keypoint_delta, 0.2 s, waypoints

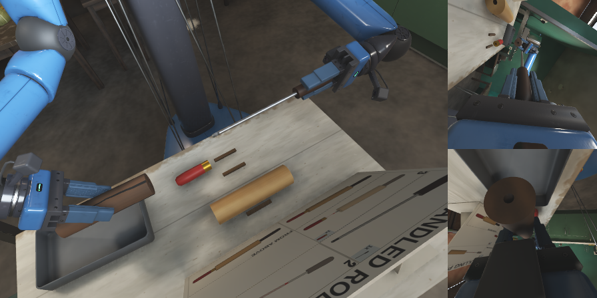R -293 433 186, 67 72 17, -42 18 89, 45. L 115 404 405, -88 1 -47, 10 -97 -21, 26. Base. Camera 541, -12 83 55, 99 14 0

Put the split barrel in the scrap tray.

R464509478491505509500499493 L500500500497524506502474495 B500500500
